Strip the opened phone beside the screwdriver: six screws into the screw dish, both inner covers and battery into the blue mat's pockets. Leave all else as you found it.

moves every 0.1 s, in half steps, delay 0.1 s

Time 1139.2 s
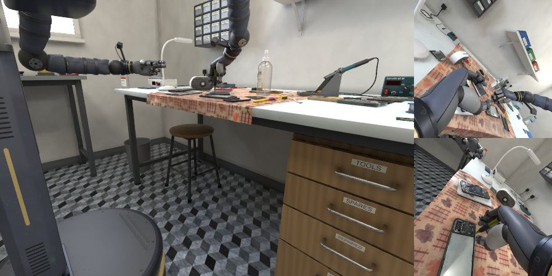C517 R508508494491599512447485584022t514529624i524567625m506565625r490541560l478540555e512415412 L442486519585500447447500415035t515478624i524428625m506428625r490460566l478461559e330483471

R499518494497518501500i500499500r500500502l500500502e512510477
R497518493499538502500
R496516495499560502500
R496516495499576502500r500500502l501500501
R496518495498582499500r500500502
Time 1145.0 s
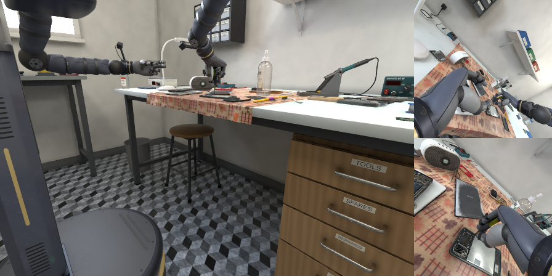C517 R507508494508599514559484579003t516537624i524556626m506553625r490543556l478541551e515425403 L442486519585500447447500415035t515478624i524428625m506428625r490460566l478461559e330483471

R500518496497466501500t500507498m500497499
R500516496499466502500
R500516496499464502500
R502516497499464502500
R502518497498464503500t499506498i499494498m500498499
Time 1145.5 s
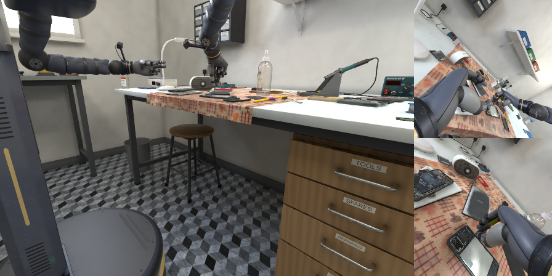C517 R507508494503599516530484594003t516537624i524557626m506553625r490543556l478541551e518421400 L442486519585500447447500415035t515478624i524428625m506428625r490460566l478461559e330483471

R499518497496464502500t499505498
R499518497497464501500l501500501
R499518497499464502500r500500501
R500518496499466502500t500508498i498494498m500497499
R500518496497466501500t500511497i498493498m500496498
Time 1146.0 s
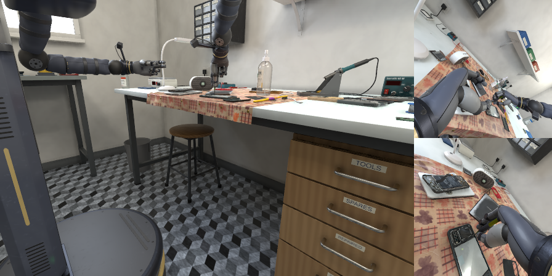C517 R508508494497599516498484599003t516536624i525556626m506553625r490543557l478541551e517414402 L442486519585500447447500415035t515478624i524428625m506428625r490460566l478461559e330483471

R501518498497464501500t500512496i498493497r500500499
R501516498497464501500t500510497e487502527
R502516497497466501500t500508497m500497498l500500499e491512518
R502516497497470501500t500507498i498494498e492520512 Le499500502
R499516497497472501500t500508497e494526510
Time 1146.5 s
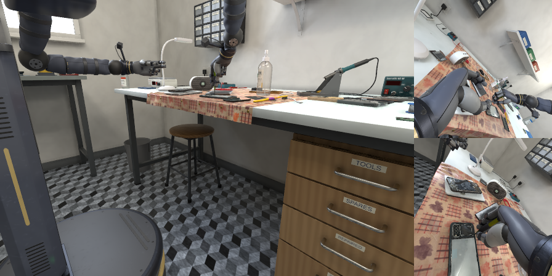C517 R508508494493599514467484593003t516537624i525556626m506553624r490543556l478541551e514411409 L442486520585500447447500415035t515478624i524428625m506428625r490460566l478461559e330483471

R499516497497476501500t500510497i498493498e495526508
R499518497499480502500m500496498
R500516496500482500500t500511496i498492497
R499516497498486499500
R499518497497490501500t500509497e496520502
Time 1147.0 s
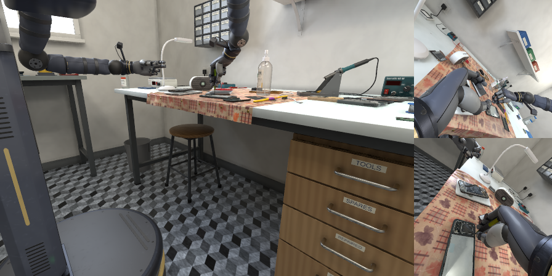C517 R508508494490599513450484585002t516537624i525556626m506553624r490543556l478541551e512415411 L442486520585500447447500415035t515478624i524428625m506428625r490460566l478461559e330483471

hold
R500516496
Rt500510497
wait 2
Rt500505498i499496499m500498499
Rt500500499i500499500m500499500
Rt500498500i500501500m500502500
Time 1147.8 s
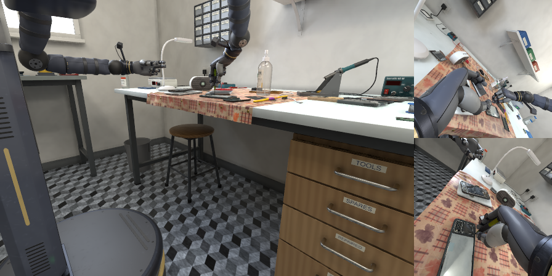C517 R508508494490599512447484583003t516537624i525556626m506553624r490543556l478541551e512416411 L442486520585500447447500415035t515478624i524428625m506428625r490460566l478461559e330483471

Rt500497500i500503500m500503500
Rt500496500i500504499m500504499
Rt500492500i500510499m500510500r500499502l500499501
Rt499495501i499508500m500512501r500498504l501498505
Ri499505500m500509501r500499503l500499504
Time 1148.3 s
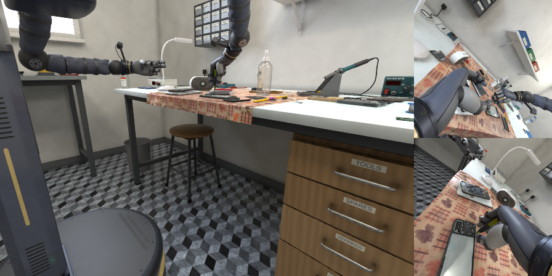C517 R508508494490599512447484583017t516530624i525564625m506561624r490542557l478541551e512416411 L442486519585500447447500415035t515478624i524428625m506428625r490460566l478461559e330483471

Rm500503501r500499506l500499503
Rm500499500l500499505
R500518496498510499500t500499500i500499500r500499505
R499518494498530499500r500500502e515502476
R496516495499550502500r500500502
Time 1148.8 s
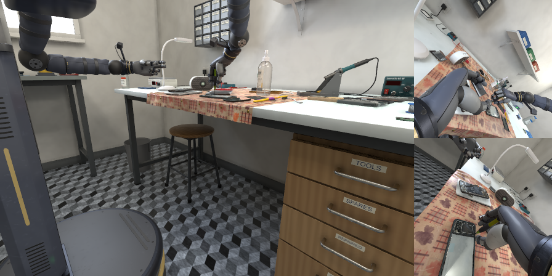C517 R508508494491599513453485587023t515528625i524566626m506566625r490540565l478539559e513416410 L441486520585500447447500415035t515478624i524428625m506428625r490460566l478461559e330483471

R496516495499568502500
R496516495498578499500
R496516495498582499500
R495516497499584502500e504534491
R495518497499584502500e500558493
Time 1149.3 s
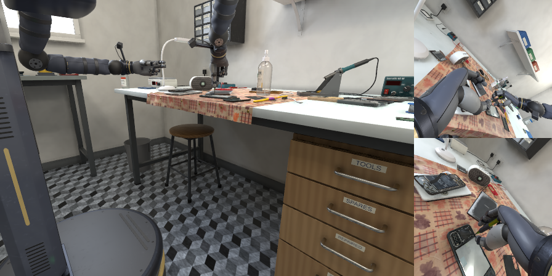C517 R507508494500599517518484597023t515527625i524565626m506566625r490540566l478539559e516412404 L441486520585500447447500415035t515478624i524428625m506428625r490460566l478461559e330483471

R496516495497582501500
R497516498497582501500
R494518501497584501500
R496516502497584501500e458562551
R497516501497582501500e450558556
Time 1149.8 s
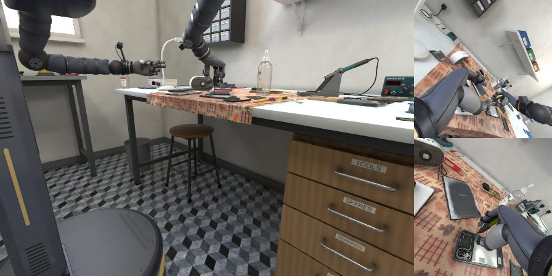C517 R507508495511599512581484556023t515527625i524565626m506566625r490540566l478539559e512424409 L442486519585500447447500415035t515478624i524428625m506428625r490460566l478461559e330483471

R498518499497582501500e440548564
R497516501497576501500e438540560
R497516501497560501500e445532548
R498518499497538501500
R499516497499518502500
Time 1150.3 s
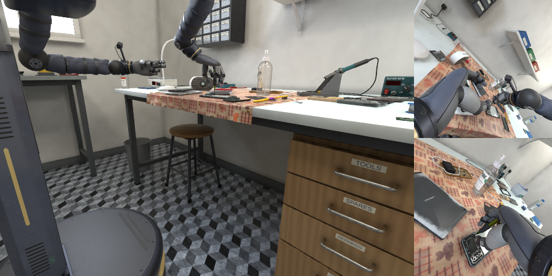C517 R507508495516599503599484495023t515527625i524565626m506566625r490540566l478539559e499435423 L441486520585500447447500415035t515478624i524428625m506428625r490460566l478461559e330483471

hold
hold
hold
hold
hold
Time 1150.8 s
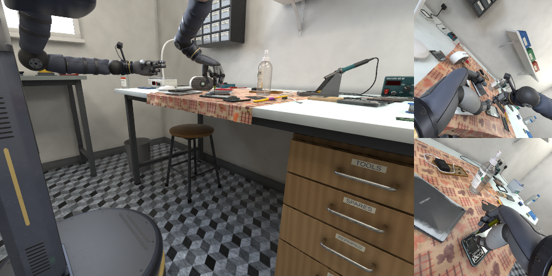C517 R507508495516599502598484490023t515527625i524565626m506566625r490540566l478539559e497436425 L441486519585500447447500415035t515478624i524428625m506428625r490460566l478461559e330483471

hold
Rt500506500i500494500m500495500
hold
Ri500494500m500495500
Rt500505500i500494500m500495500
Rt500505500m500495500
Rt500501500i499498500m500499500
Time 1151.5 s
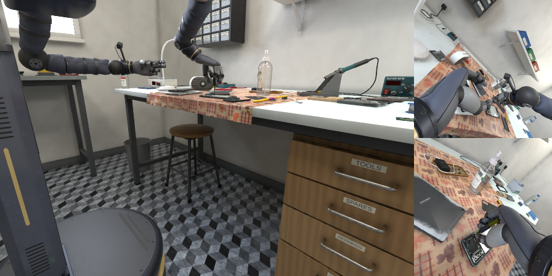C517 R507508495516599502598484490010t515534625i524558626m506560625r490540566l478539559e497436425 L441486519585500447447500415035t515478624i524428625m506428625r490460566l478461559e330483471

Rt501506498i499496498m500498499r500500499
Rt501513495i498493497m500495497r500500497l501501498
R499516497497496501500t502518493i498491496m499493496l501501497
R498516499497492501500i498491496m499493496r500500497
R501516498499488502500t502518493i498489496m499493497r500500497l501501498
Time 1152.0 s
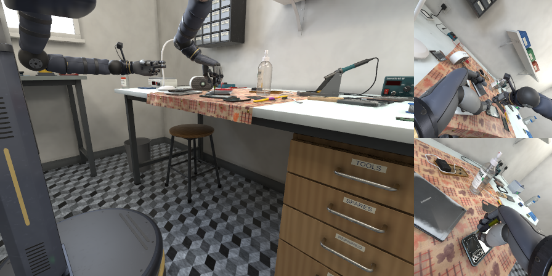C517 R506508495516599502598484492004t515538624i524556625m506556624r490540563l479540557e497436425 L441486520585500447447500415035t515478624i524428625m506428625r490460566l478461559e330483471

R501516498499482502500r500500497l501501498
R500516496499476502500r500500497l500500498
R500516496498472503500r500500497l500500498
R502516497499470502500
R502516494499466502500m501493497r500501497l500501498e525488476
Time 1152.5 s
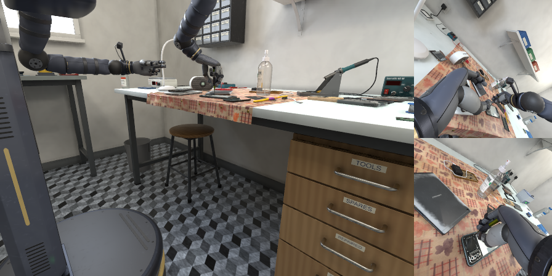C517 R506508495515599505598484512002t515538624i524555625m505555624r490540559l479540554e501434421 L442486519585500447447500415035t515478624i524428625m506428625r490460566l478461559e330483471

R502516494499460502500
R500516496499458502500
R500516496499458502500t501518493m500494497r499501499l500501499
R500516496499456502500
R502516497497456501500e523488467
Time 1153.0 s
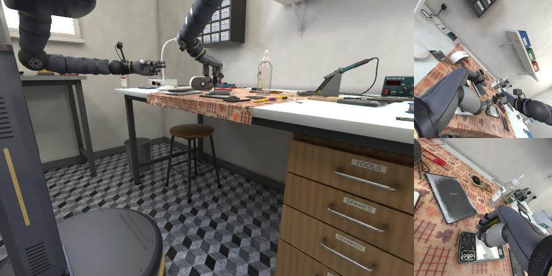C517 R506508495513599511587484547002t515538624i524555625m506556624r490542556l478542552e509430413 L442486519585500447447500415035t515478624i524428625m506428625r490460566l478461559e330483471

R502516497497458501500t501516494i497491497m499494498r500501499e521484471
R500516496499458502500e521486468
R502516497499456502500e519490467
R503516495498456503500m500495498e517488470
R503516495499456502500t500514495i498492497m501496498e513490475
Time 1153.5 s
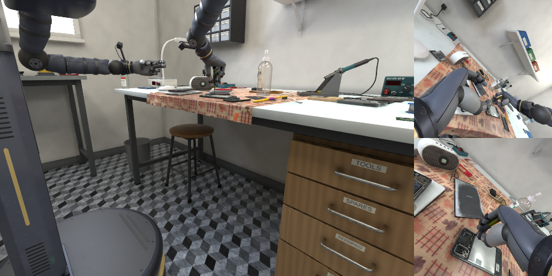C517 R507508494508599514561484578002t515538624i524555626m505555624r490543556l478542551e515425405 L442486519585500447447500415035t515478624i524428625m506428625r490460566l478461559e330483471

R503518495499458502500t500513495m501497498e511486479
R502516497497458501500i499493497
R502516497497456501500t500512496m500497499
R502516497499456502500t500513495
R502516497499458502500t500515495i498492497m500495498
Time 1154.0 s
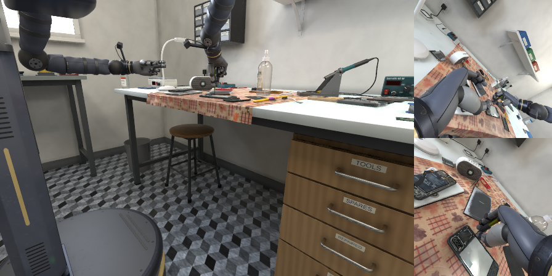C517 R507508494502599516525484595003t515537624i524555625m506556624r490543556l478542551e517419400 L442486519585500447447500415035t515478624i524428625m506428625r490460566l478461559e330483471

R502516497499458502500
R502516497497456501500
R503516499497456501500
R503516499497458501500
R501516498499460502500t500513496i498493498m500496499
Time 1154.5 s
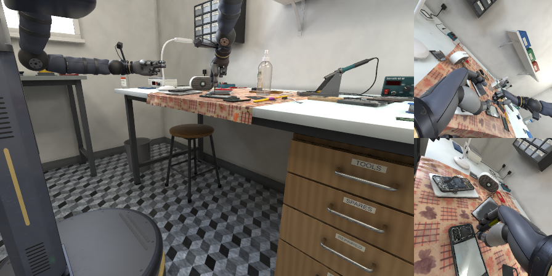C517 R507508494496599515486484598003t515538624i524555625m506556624r490543556l478542551e516411405 L442486519585500447447500415035t515478624i524428625m506428625r490460566l478461559e330483471

R501516498499462502500t500512496i498494498e491518518 Le502500501
R501516498497466501500t500511496m500497499e494528510
R501516498497470501500t500509497i498495498m500498499
R501518498499474502500t500507497i499496498m500499499
R501518498500480500500t500507498e497532505
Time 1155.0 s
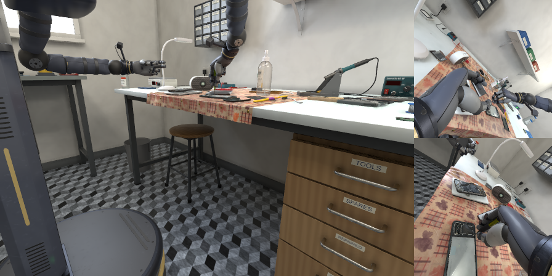C517 R508508494491599513456484589003t515537624i524555625m506556625r490543556l478542551e513413410 L442486519585500447447500415035t515478624i524428625m506428625r490460566l478461559e330483471

R499516497498484499500i499496499r500500501e499528502
R500516496497488501500t500512496i498494498m500497499
Rt501517494i497492497m500495498
Rt501515495
Rt501514495i498492497r500501499
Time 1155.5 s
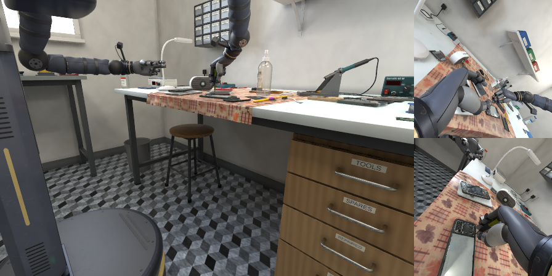C517 R508508494489599512447484584003t515538624i524555625m506556624r490543557l478542551e513416410 L442486520585500447447500415035t515478624i524428625m506428625r490460566l478461559e330483471

Rt501513495
Rt501512496i498493498m500496499
Rt500511496
Rt500506498i499496499m500498499
Rt500501500i500500499m500500499
Rt500499500i500501500m500502500
Rt500498500i500503500m500503500
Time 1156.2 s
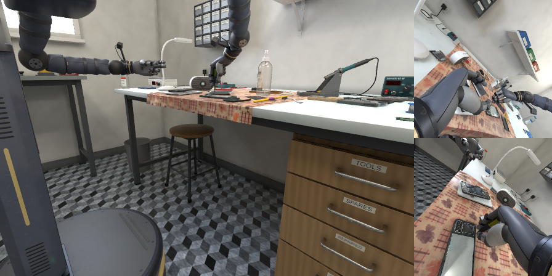C517 R508508494489599512447484584005t515537624i524556626m506557624r490543556l478542551e513416410 L442486519585500447447500415035t515478624i524428625m506428625r490460566l478461559e330483471

Rt500496500i500504500m500504500
Rt500492500i500509499m500508500r500499502l500499501
Rm500508501r500498505l500500503
Rm500504501r500499504l500499504
Rr500497504
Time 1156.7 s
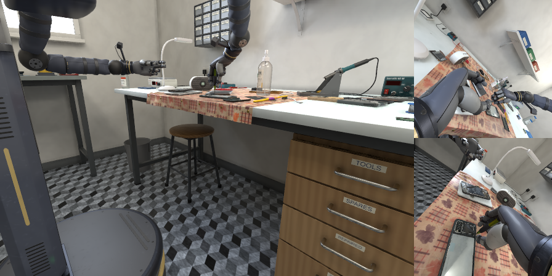C517 R508508494489599512447484584022t515529624i524565625m506566625r490542559l478541553e513417410 L442486519585500447447500415035t515478624i524428625m506428625r490460566l478461559e330483471

R501516498498500499500r500498504l501497504
R499518497498510499500l501498503
R498518496498528499500l501499503e515504474
R499516494500550500500r500500502e520496465
R497516493499568502500l500500502
